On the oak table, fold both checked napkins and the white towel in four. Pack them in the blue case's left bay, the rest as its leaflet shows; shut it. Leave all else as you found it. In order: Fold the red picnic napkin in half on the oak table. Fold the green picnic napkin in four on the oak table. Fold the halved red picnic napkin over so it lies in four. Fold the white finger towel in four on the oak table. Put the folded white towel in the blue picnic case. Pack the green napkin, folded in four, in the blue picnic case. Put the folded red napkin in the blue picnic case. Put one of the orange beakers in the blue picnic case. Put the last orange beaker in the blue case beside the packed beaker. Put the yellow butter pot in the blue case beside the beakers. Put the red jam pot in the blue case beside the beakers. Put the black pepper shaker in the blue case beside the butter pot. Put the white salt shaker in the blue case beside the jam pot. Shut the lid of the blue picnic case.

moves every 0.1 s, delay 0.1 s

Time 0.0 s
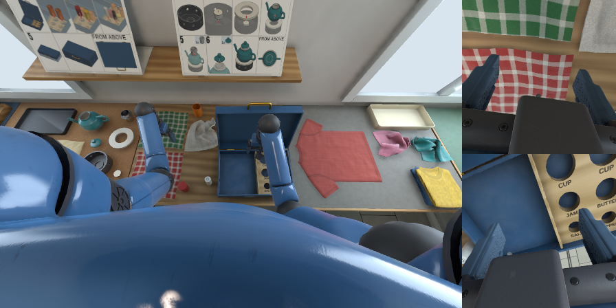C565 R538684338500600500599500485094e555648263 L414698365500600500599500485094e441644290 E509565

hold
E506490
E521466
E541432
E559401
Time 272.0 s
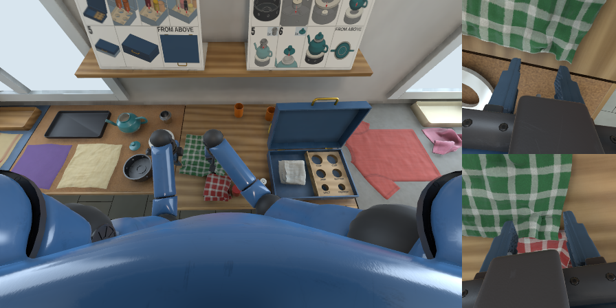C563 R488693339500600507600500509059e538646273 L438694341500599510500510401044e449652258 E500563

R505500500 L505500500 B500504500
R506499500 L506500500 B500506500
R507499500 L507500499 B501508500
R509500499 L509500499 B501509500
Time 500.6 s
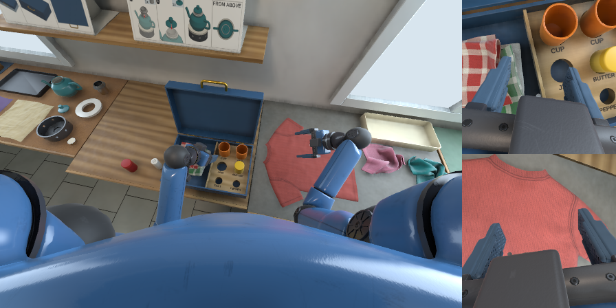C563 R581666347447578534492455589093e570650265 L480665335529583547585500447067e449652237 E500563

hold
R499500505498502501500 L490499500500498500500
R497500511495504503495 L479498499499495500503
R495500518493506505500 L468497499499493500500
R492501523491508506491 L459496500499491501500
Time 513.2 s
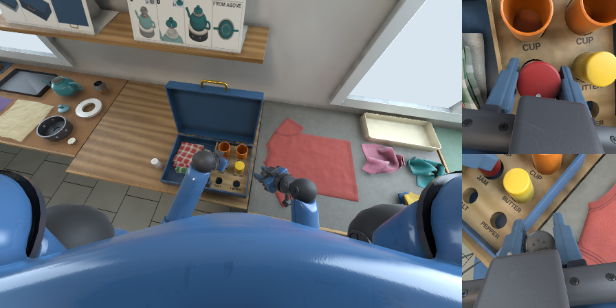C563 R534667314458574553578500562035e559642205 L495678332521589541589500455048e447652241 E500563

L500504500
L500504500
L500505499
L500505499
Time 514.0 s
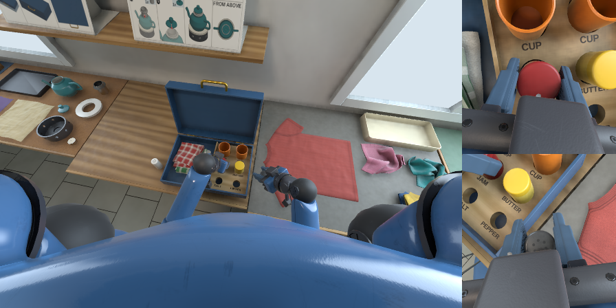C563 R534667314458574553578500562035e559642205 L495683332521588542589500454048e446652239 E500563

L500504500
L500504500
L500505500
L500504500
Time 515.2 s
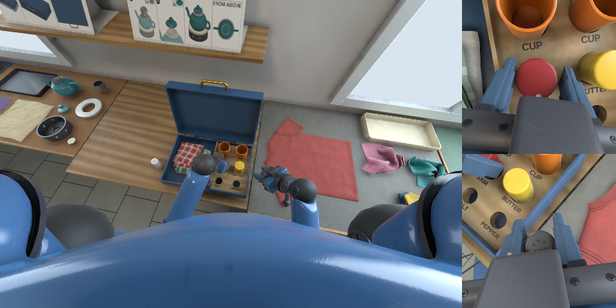C563 R534667314458574553578500562035e559642205 L494680332522588542589500454056e447652239 E500563

L499476498
L499481498
L499486498500499501500
L499492499
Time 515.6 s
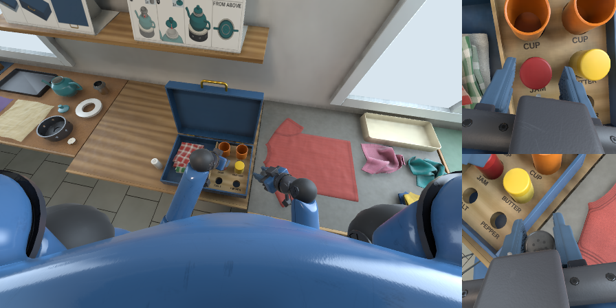C563 R534667314458574553578500562035e559642205 L494671331521588542589500455056e448652241 E500563

L500497500500500500500
L500500500
hold
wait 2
R498499500 L493498499500499500500
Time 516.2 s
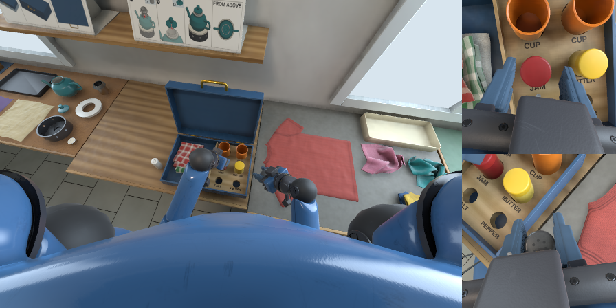C563 R534667314458574553578500562035e559642205 L494671331521588542589500455056e448652242 E500563

R496498499 L485496499500498500500
R493498499500501499500 L476494498500497500500
R491498498 L470494497500496500500
R490498498 L467495498500495500500
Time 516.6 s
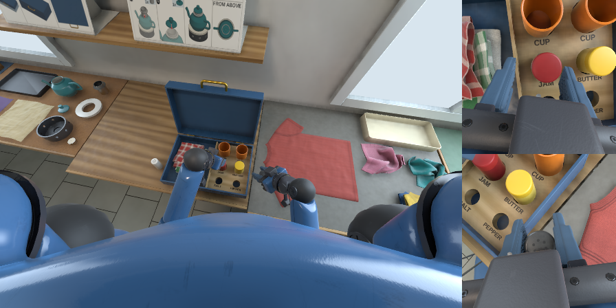C563 R532667314459575553579500561035e563642205 L486669330520588542591500458056e447652238 E500563

R490499498 L466496498500495500500
R488499499 L467496498500494500500
R487500498 L467497498500493500500
R485500498 L466498499500493500500
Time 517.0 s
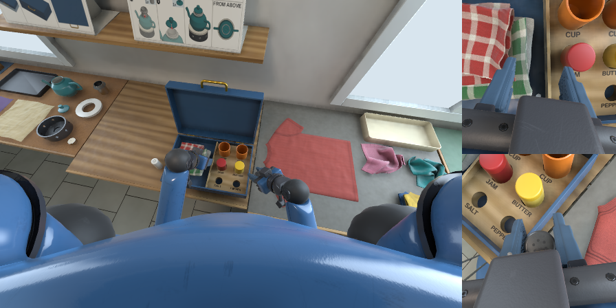C563 R527667313459575553579499561035e569642206 L471667329516588544594500466056e448651233 E500563

R484500498 L466499499500493501500
R483500499 L466499499500494501500
R483501499 L466499499500494500500
R484501498 L466499499500493500500
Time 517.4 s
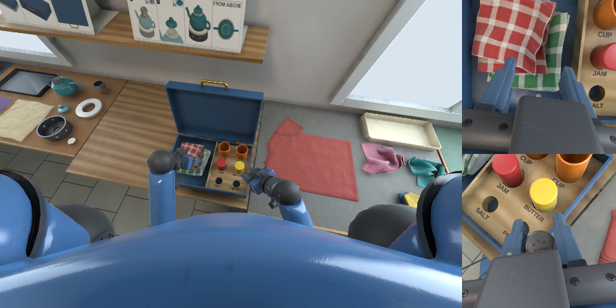C563 R520667312459574553579499561035e576643211 L456667329512588545597500475056e452651231 E500563

R485501498 L466499498500493501497
R486501499 L467499498500493501500
R487501499 L467499497500493500500
R488502499 L466500496500492500500
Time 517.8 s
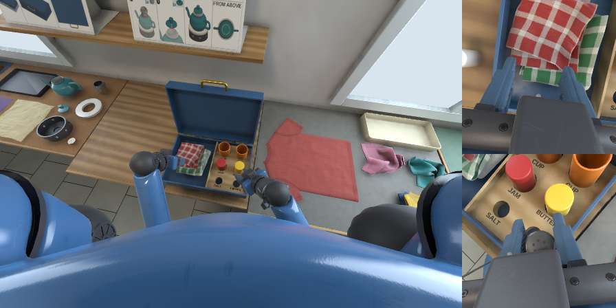C563 R513668312459574553579499561035e579644216 L440666327507588546599499486053e455651232 E500563

R489503500 L465501494500491501500
R491504500 L465501493500491501500
R493506499 L466502493500491500500
R495510499 L469504497500492500500
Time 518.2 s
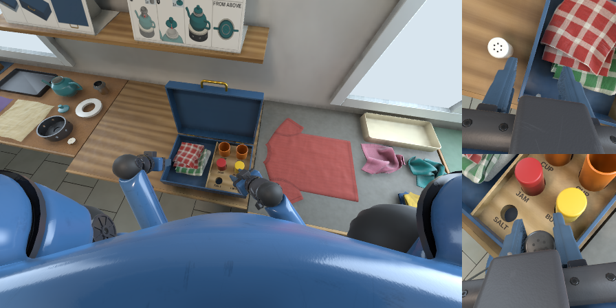C563 R509669312459575553579499561035e581645220 L426667325501588547600500498053e458651234 E500563

R497514500 L472507502500494501500
R499516500 L479510505
R500516500 L486511506
R501510499 L493507504500499500500
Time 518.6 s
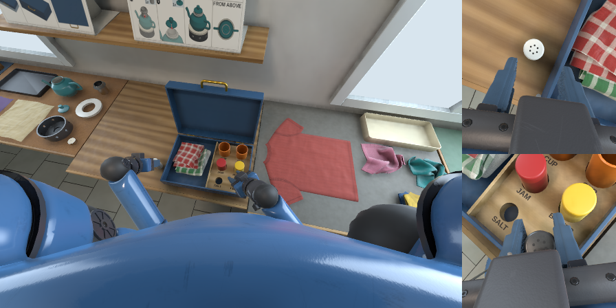C563 R508676312459575553579499561035e582645219 L415671326498588547600500505053e457652238 E500563

hold
hold
R500499500
hold
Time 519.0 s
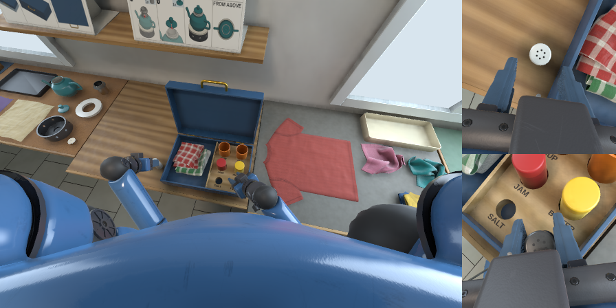C563 R508677311459575553579499561035e582645219 L414672327498588547600500506053e457652238 E500563

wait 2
R500500500
R500501500
R500502501
R499503501500499501500
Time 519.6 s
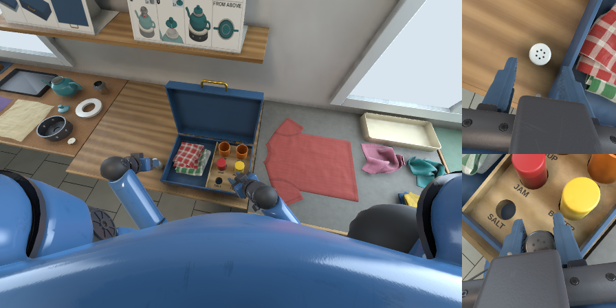C563 R508678312459574553579499561035e582645219 L414672327497588547600500506053e457652238 E500563

R499504501
R500505500
R500505500
R501506499
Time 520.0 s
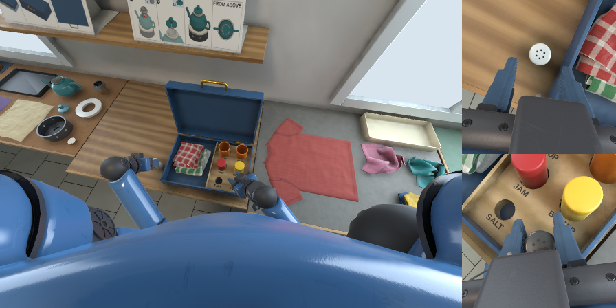C563 R508680312458574553578500562035e581645219 L415672327497588547600500506053e457652238 E500563

R501506499
R500507499
R499505500
R500505500
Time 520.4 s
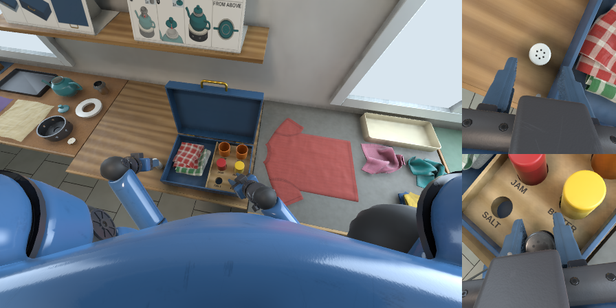C563 R508682312458574553578500562035e582644218 L414672327497588547600500506053e457652238 E500563

R500505500
R500505500
R500505500
R500504500
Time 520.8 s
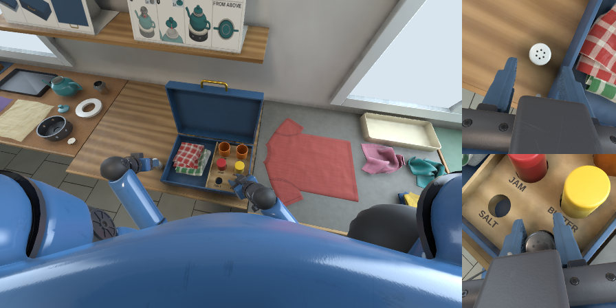C563 R508685312458574553578500562035e582644218 L414672327497588547600500506053e457652238 E500563

R500503499
hold
hold
R500500500500500500500
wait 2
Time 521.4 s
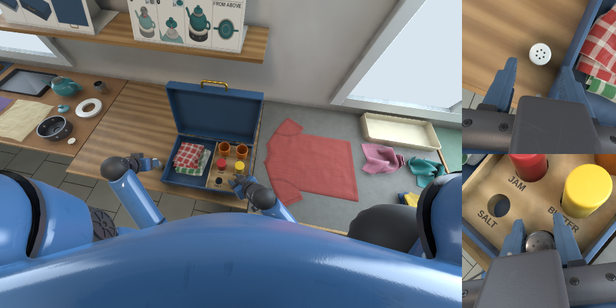C563 R507685312458574553578500562035e582644218 L414672327497588547600500506053e457652238 E500563

hold
R500501500500500500510 L500505503500500500497
R501502499500500500508 L500511506
R501497499499500499500 L500516508
R502490498 L500518509
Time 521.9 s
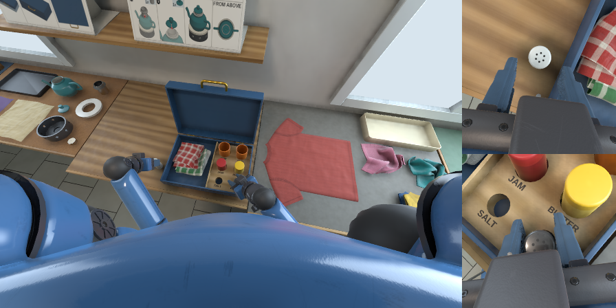C563 R508685312459574553578500562045e582644218 L414676329498588547600500506050e457652238 E500563

R503477496499500500500 L500516508
R505469494499500500500 L500513507
R507472494499501499500 L500509505
R509481496498502499500 L500507503
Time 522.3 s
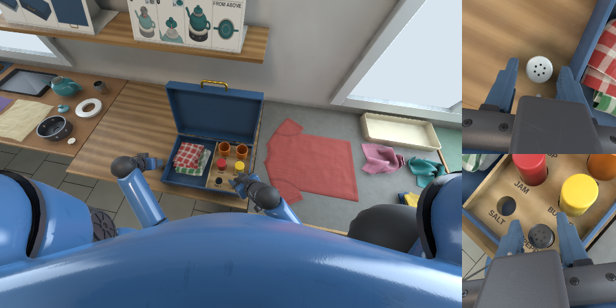C563 R510674310460575552579500562043e582644217 L414682332498588547600500506050e456652239 E500563

R511487498498503499500 L500506503500500500497
R514491499499503499503 L500506503
R518493500499503499500 L500505503
R522493501498504499504 L500504502
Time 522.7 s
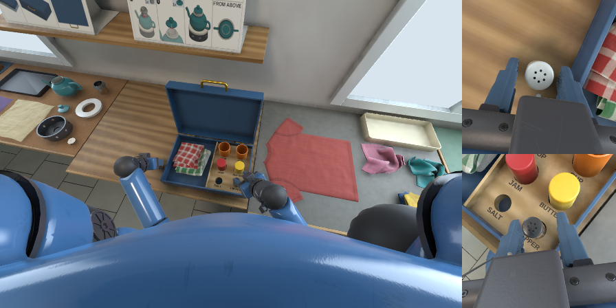C563 R516669309463577552581501558043e581643214 L414685333498588547600500506050e456652239 E500563

R525494502498504498500 L500503502
R528495502499504498500 L500503502
R531496503499504499500 L500503502
R533497505498504499500 L500502502
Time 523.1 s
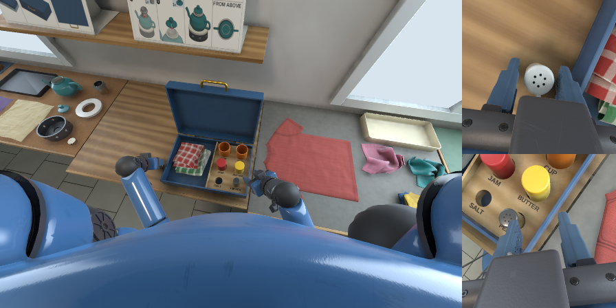C563 R528667310467579552585500553047e573641207 L414686334498588547600500506047e456652239 E500563

R536498506498504499500 L499502501
R538499507498504499503
R533499506499504499500 L500501500
R524499504
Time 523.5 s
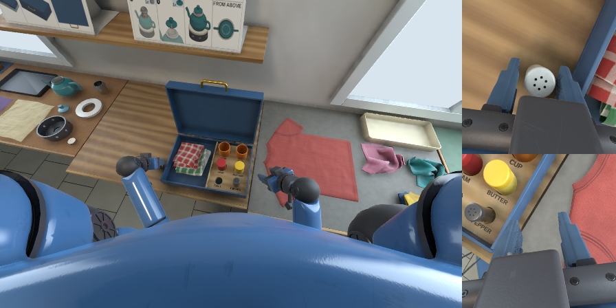C563 R544666313471581552588501548047e556642206 L414687334498588547600500506047e456652240 E500563

R513499501499501499500
hold
hold
hold
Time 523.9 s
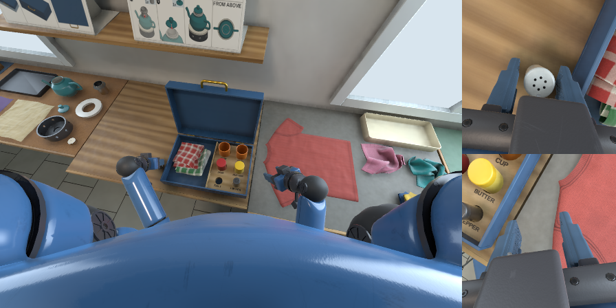C563 R547666313472581551588500547050e553643208 L414687334497588547600500506047e455652240 E500563

hold
hold
L500500500500500500495
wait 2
L500499500
L500499500500500500496
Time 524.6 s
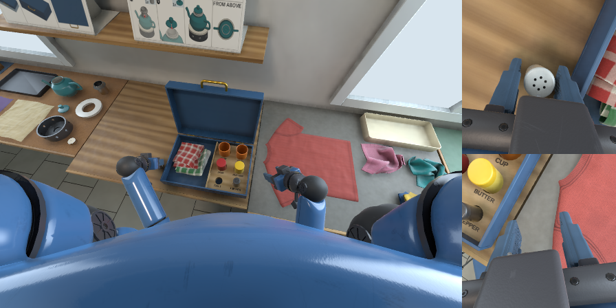C563 R547666313472581551588500547050e554643208 L414687334498588547600500506039e455652240 E500563

hold
L500500500500500500495
hold
L500500500500500500495
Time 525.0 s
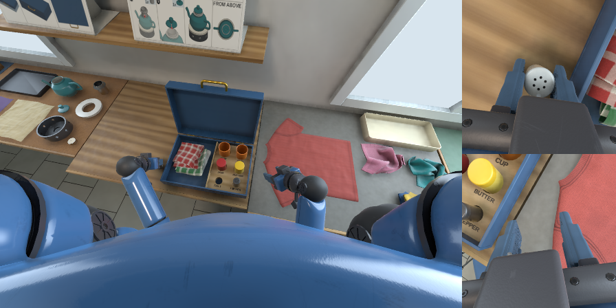C563 R547666313472581551588500547050e554643208 L414687334497588547600500506035e455652240 E500563

hold
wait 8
L500492500
L500483500
L500474500
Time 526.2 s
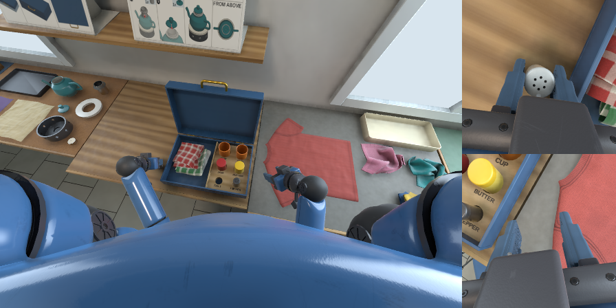C563 R547666313472581551588500547050e554643208 L414683334497588547600500506034e455652240 E500563

L500469500
L501469499500501500500
L503472498500502500500
L511475494500504500500
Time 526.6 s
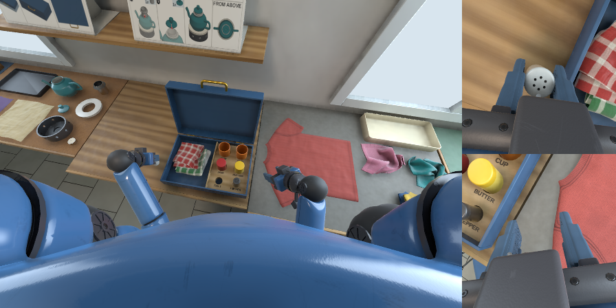C563 R547666313472581551588500547050e554643208 L415672334498588547600500505034e453652244 E500563

L520478490500505500500
L526486489500506500500
L528494490499507500500
L528498491500507500500
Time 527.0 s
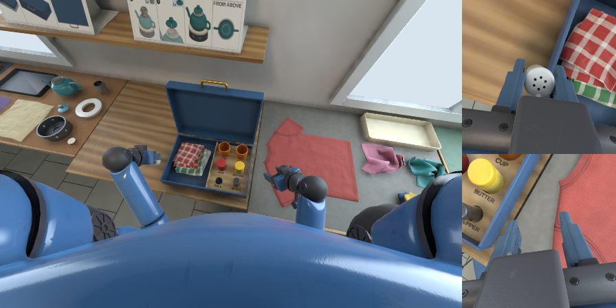C563 R547666313472581551588500547050e554643208 L425664330502589546600501495034e454652240 E500563

L529500492500507499500
L529500492500508499500
L530500492500508500500
L531500492500508500500
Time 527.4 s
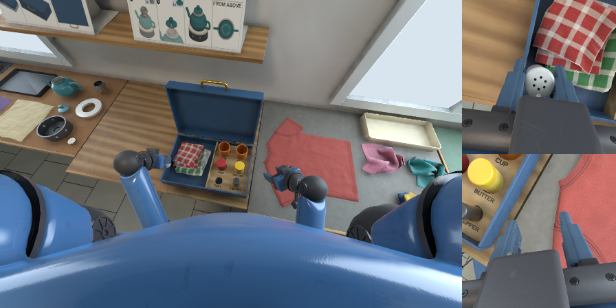C563 R547666313472581551588500547050e554643208 L436664326507589546599500486034e456651233 E500563

L532500492500508500500
L532500492500508499500
L532500492500507499500
L533500493500507500500
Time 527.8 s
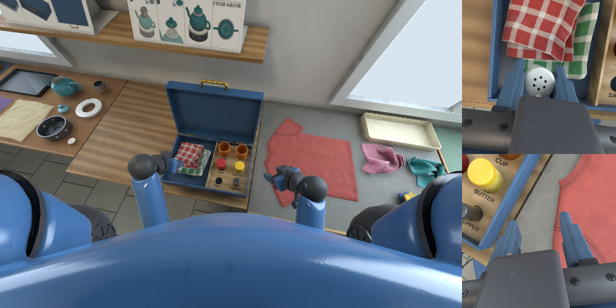C563 R547666313472581551588500547050e554643208 L450664323512589545597500474034e453650226 E500563

L533501492500508500500
L533501492500508499500
L532500492500508499500
L531500492500508500500
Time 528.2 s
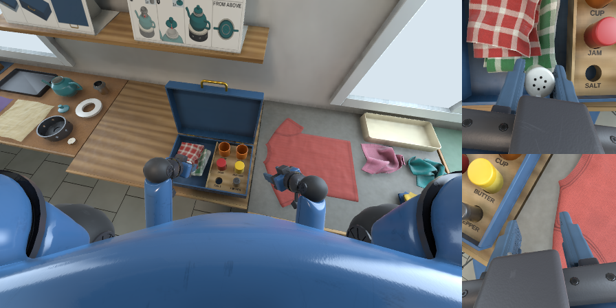C563 R547666313472581551588500547050e554643208 L465665320517589543593500464034e448649223 E500563

L532501492500507500500
L533503492500507499500
L535504491500506499500
L533506492500506500500
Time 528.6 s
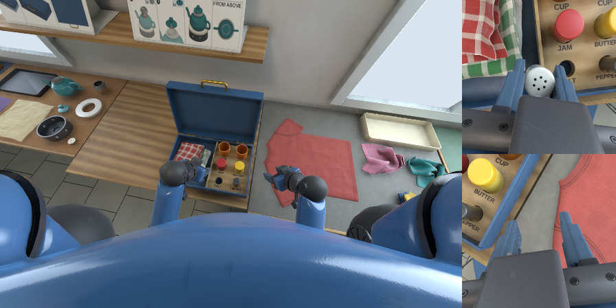C563 R547666313472581551588500547050e554643208 L479666316521588541589500454034e442649225 E500563

L530509493500506500500
L521515495500504499500
L512519497500502499500
L505520498
